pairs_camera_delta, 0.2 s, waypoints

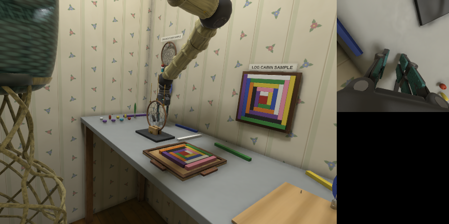R -40 37 1101, -10 97 21, -100 -9 -3, 30. Camera 289, 8 -98 -18

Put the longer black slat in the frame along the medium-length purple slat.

position x=-25 y=-13 z=+57 rotation rx=-0.4 ry=-4.7 rz=-2.2
